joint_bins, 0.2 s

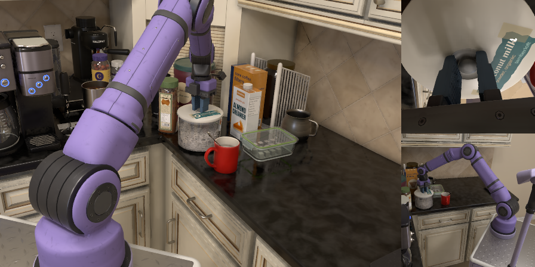R joints 17 46 23 82 -21 56 31, 942 -114 143, 0 -1 -100, -35 -94 1, 22. Camera -297 -426 641, 88 22 -42, 26 -97 4

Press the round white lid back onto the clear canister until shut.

128 129 128 128 128 127 128 0
